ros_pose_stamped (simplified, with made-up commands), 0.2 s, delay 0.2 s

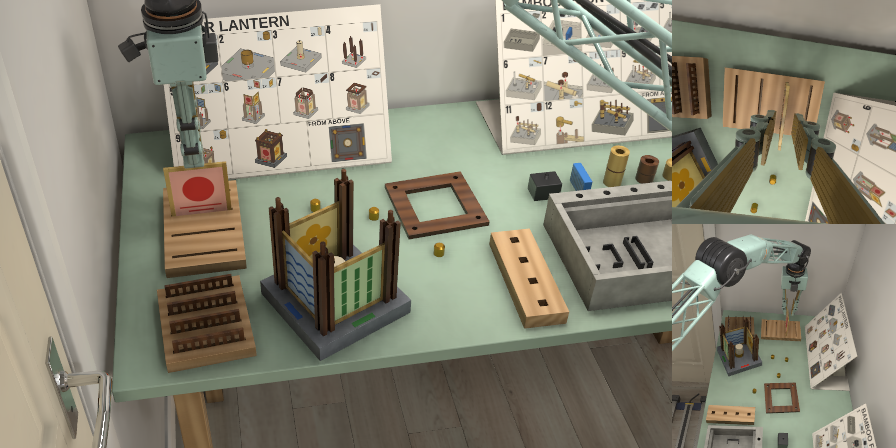R 839 -633 163, 0 0 -100, 0 -100 0, 27. Base. Camera 774 563 1019, -11 -74 -66, -99 16 -1
pose: {position: {x: 0.8387, y: -0.6334, z: 0.1630}, orientation: {x: -1.000, y: -0.002, z: 0.000, w: 0.001}}
gripper: {position: 0.0265}
base: {forward: 0.0000, left: 0.0000, turn_left: 0.000}

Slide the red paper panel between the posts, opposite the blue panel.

pose: {position: {x: 0.8386, y: -0.6330, z: 0.1327}, orientation: {x: -1.000, y: -0.002, z: 0.000, w: 0.000}}
base: {forward: -0.0001, left: 0.0000, turn_left: 0.000}
